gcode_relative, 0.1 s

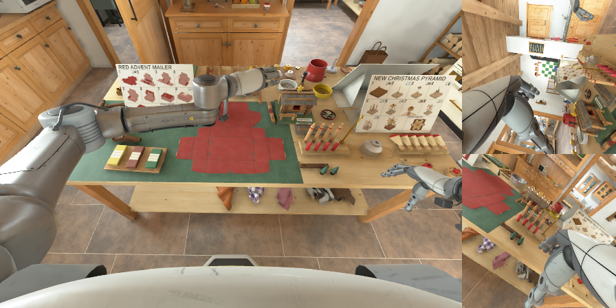R 378 -559 969, 0 0 -100, 100 0 0, 104, tips 9 -10 133, 25 112 135, 7 113 135, -11 113 131. L 700 -105 1149, 76 -33 -56, 6 89 -45, 104, tips 9 10 133, 25 -112 135, 6 -113 135, -11 -113 131. Base. Head 0 54. Camera 127 -4 1533, 58 0 -81, 0 -100 0

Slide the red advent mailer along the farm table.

T1 G91 G1 X0.1 Y0.3 Z0.2
T2 G91 G1 X10.9 Y34.7 Z-10.6 A-1.9 B8.3 C8.5 S103.7
